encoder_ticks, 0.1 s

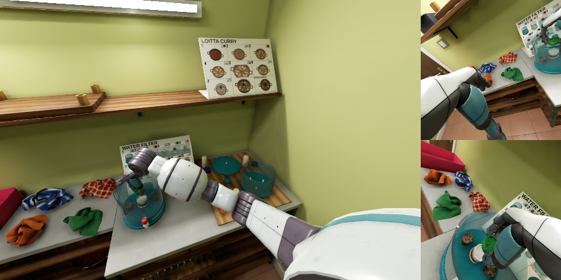R joints 50 22 -42 96 26 -79 29, 751 -36 166, 0 0 -100, 97 25 0, 42, tips 21 25 154, 34 87 155, 9 88 155. L joints 22 64 -8 129 49 -81 38, 550 372 286, 0 0 -100, -100 0 0, 119, tips 21 13 152, 30 -130 154, 6 -130 154. Torso joints 558. Base. Head -33 31. Camera 117 -49 762, 72 -47 -52, -55 -84 0
2622,2295,1568,3141,2345,1144,2374,42,21,25,154,34,87,155,9,88,155,2294,2774,1958,3514,2611,1127,2483,119,21,13,152,30,-130,154,6,-130,154,558,0,0,2048,1671,2401

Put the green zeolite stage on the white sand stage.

2600,2293,1562,3123,2328,1179,2372,27,21,36,152,33,83,154,9,82,153,2294,2774,1959,3514,2611,1127,2483,119,21,13,152,30,-130,154,6,-130,154,558,0,0,2048,1671,2401
